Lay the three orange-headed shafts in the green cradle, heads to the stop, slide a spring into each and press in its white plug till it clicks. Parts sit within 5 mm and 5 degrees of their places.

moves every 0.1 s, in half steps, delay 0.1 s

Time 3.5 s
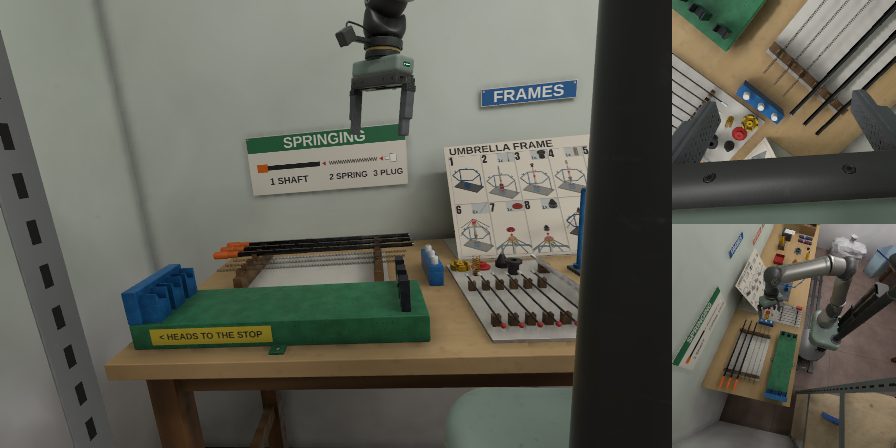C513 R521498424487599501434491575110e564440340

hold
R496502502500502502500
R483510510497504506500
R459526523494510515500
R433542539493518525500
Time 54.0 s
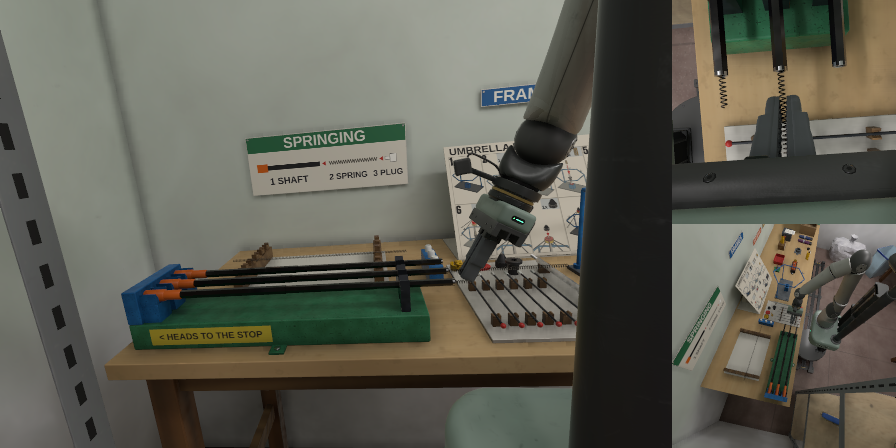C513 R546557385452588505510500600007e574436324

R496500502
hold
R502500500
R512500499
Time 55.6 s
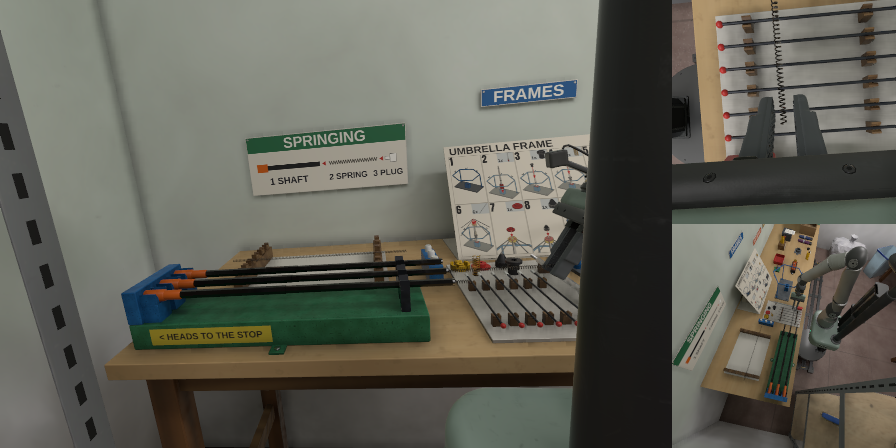C513 R580557381452587505510500600015e581436327

R500500500500500500485
hold
hold
hold
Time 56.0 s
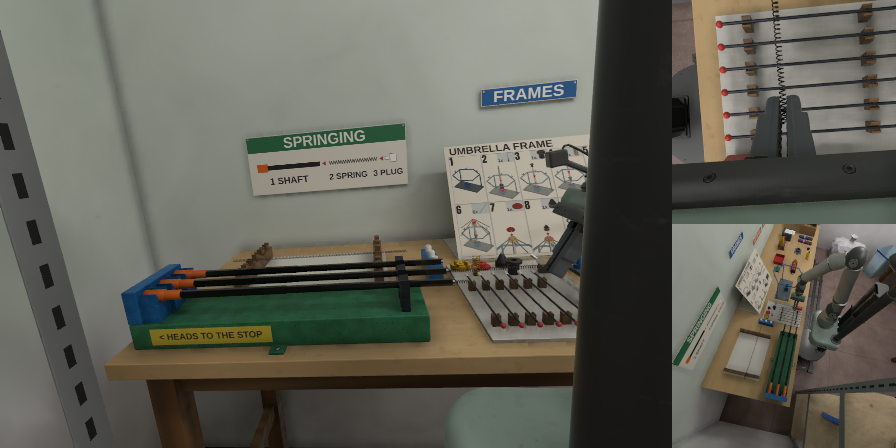C513 R581557381452587505510500599004e581436327

R498500500
R488500503
R471500503
R447500504
R425500507
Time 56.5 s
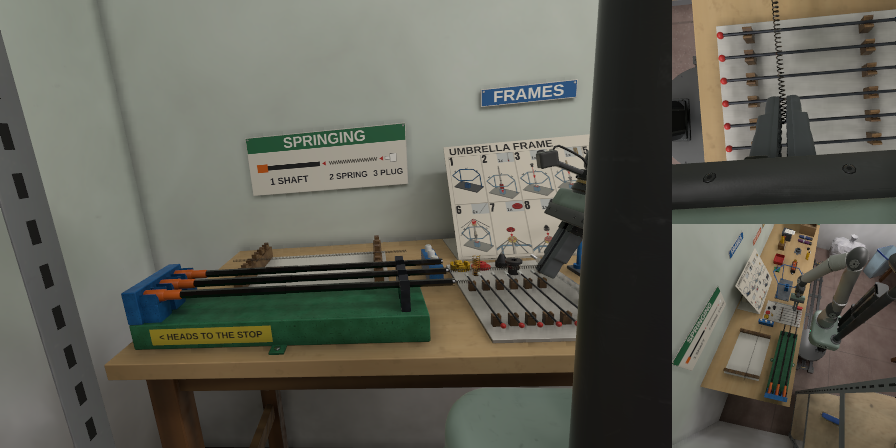C513 R572557382452587505510500600004e579436326

R408500509
R404498509
R406498509
R416500508
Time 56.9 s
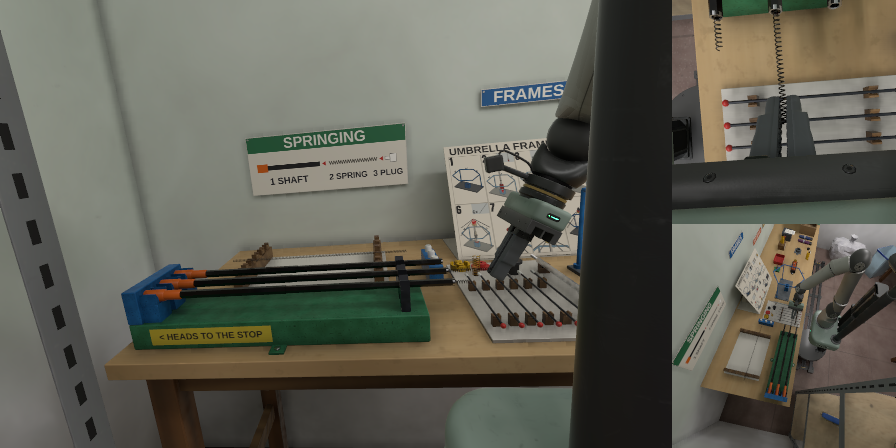C513 R554557384452588505510500600004e576436324

R439500505
R463500504500500500514
R482500502
hold
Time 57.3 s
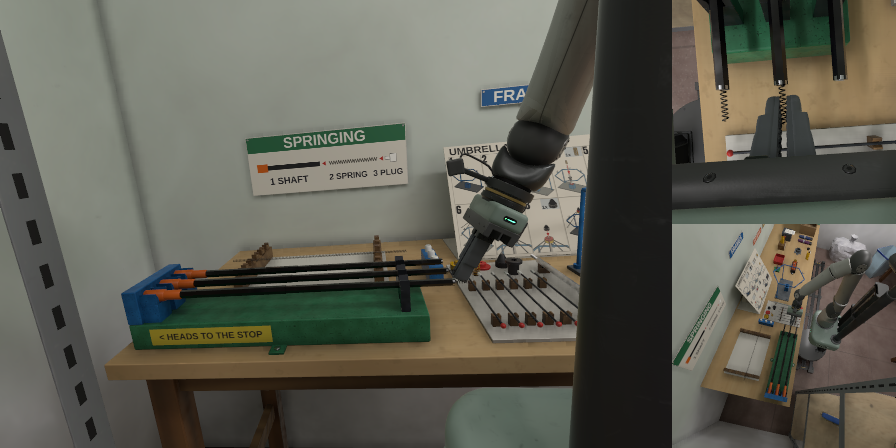C513 R544557385452588505510500600018e574436324

hold
hold
hold
R502484504
R499466510
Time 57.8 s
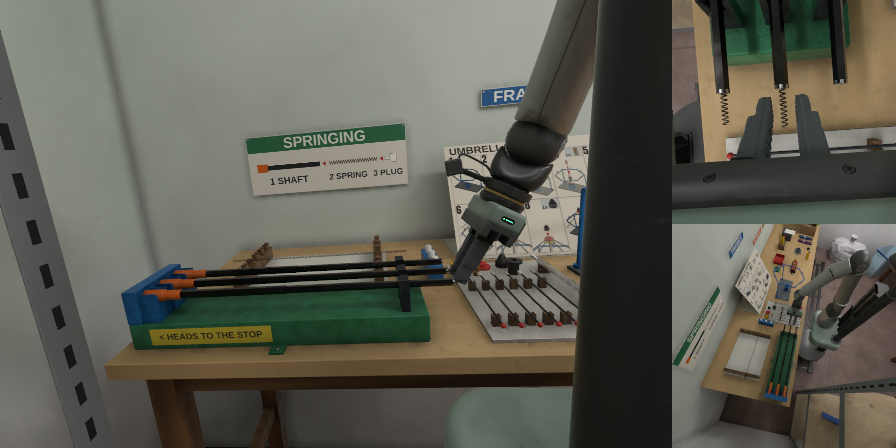C513 R544554386452588505510500600018e574436323

R490448519502500502500
R474442531
R446456548500500504500
R418478563499500508500
